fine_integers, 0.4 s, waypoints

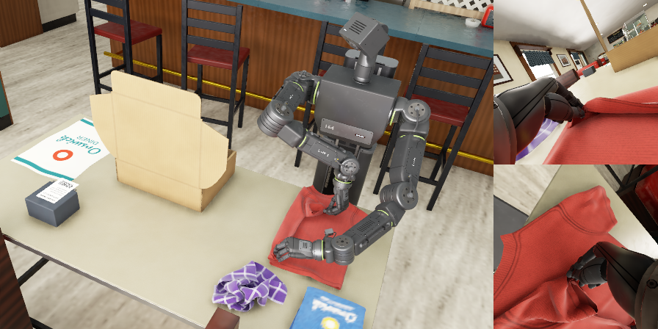R 329 31 27, 0 -57 -82, 31 78 -54, 0, tips 12 43 103, 18 39 104, 3 43 106, -10 38 103, -24 40 92. L 612 -56 27, -1 -64 -77, -41 70 -59, 0, tips 13 -34 105, 18 -46 107, 5 -46 106, -10 -38 102, -23 -40 92. Base. Camera 1571 153 1031, -77 -28 -58, -40 91 9
32888,3051,2701,4548,28772,-9008,0,1196,4315,10255,1830,3876,10432,272,4316,10645,-1043,3843,10261,-2363,3962,9167,61190,-5592,2664,5831,-27583,10031,0,1323,-3441,10549,1831,-4636,10671,481,-4574,10608,-1037,-3840,10209,-2272,-4002,9217,0,0,0

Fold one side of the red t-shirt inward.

32732,3911,2551,4552,28776,-9000,0,1894,7782,7644,1444,1680,9038,457,2770,9719,-1041,3886,10256,-2353,4040,9163,61224,-5657,2361,5834,-27576,10037,0,1941,-7893,7373,1480,-1720,9064,422,-3085,9758,-1024,-3796,10164,-2308,-4035,9214,-11,6,-1
